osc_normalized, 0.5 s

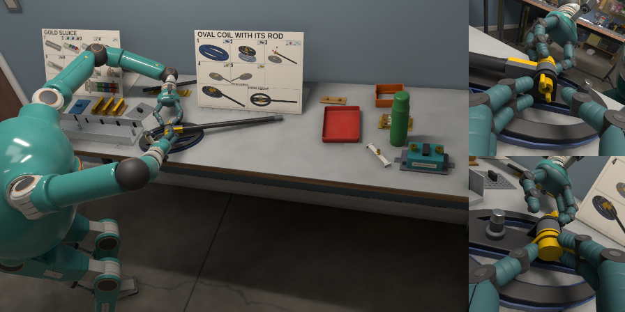R 478 127 50, 28 91 -32, 89 -12 44, 19, tips 0 -17 145, 12 19 146, -12 21 146. L 491 208 51, -19 -95 -25, -96 12 27, 31, tips 0 25 146, 12 -23 146, -12 -23 147. Base. Camera 635 -1314 1234, 4 72 -69, 97 -20 -16

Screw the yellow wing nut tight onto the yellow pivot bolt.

[0.000, 0.000, 0.000, 0.000, 0.000, 0.000, 0.93, 0.000, 0.000, 0.000, 0.000, 0.000, 0.000, 0.000, 0.000, 0.000, -0.005, -0.032, -0.004, 0.000, 0.000, 0.000, 0.66, 0.000, -0.034, 0.003, 0.000, 0.027, -0.001, 0.000, 0.036, 0.003, 0.000, 0.000, 0.000]
